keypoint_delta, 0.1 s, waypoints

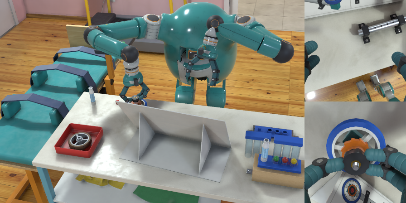R -153 1026 1421, -1 100 0, 91 0 42, 24, tips 0 -22 129, 12 20 130, -12 19 130. L 137 925 1409, -30 87 -39, -80 -1 60, 108, tips 0 63 145, 12 -62 147, -12 -62 146. Base. Camera 1128, -4 59 81, 100 8 0

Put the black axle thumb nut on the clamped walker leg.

R501499500510499513489499485t500518490i500485492m500485493 L500500500496501503504501497t500499500i500499500m500500500 B500500500
